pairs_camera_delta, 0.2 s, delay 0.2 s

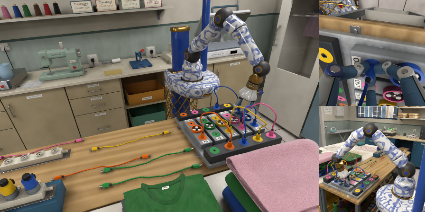R 435 29 1031, -19 82 55, -13 53 -84, 9, tips 0 -13 142, 7 8 142, -13 5 144. Base. Camera 612, -7 -87 -48

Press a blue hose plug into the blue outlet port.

position x=+0 y=+0 z=-2 rotation rx=-0.4 ry=+0.2 rz=-0.1 grip=+1 thumb thumb_x=+0 thumb_y=+15 thumb_z=-8 index index_x=-17 index_y=-12 index_z=-12 middle middle_x=+21 middle_y=-11 middle_z=-14 | base forward=+0 left=+0 turn_left=+0.0
